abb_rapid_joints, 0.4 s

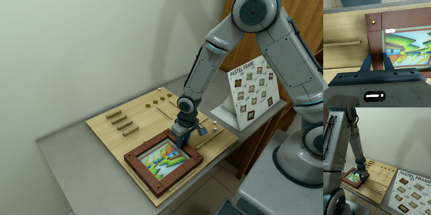R joints -15 39 -2 126 3 14 19, 444 95 60, 1 0 -100, 13 99 0, 33. Torso joints 592. Base. Camera 140 612 731, 49 -60 -63, -75 -66 4
MoveAbsJ [-15.3,39.1,-1.5,126.1,2.9,14.5,18.7], vmax, fine, tool0;
g_MoveTo 32.8;
Set_torso [591.6];
Set_base [0.0,0.0,0.0];

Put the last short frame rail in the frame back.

MoveAbsJ [-15.3,39.4,-1.6,126.1,2.9,14.4,18.7], vmax, fine, tool0;
g_MoveTo 42.8;
Set_base [0.1,0.0,0.0];
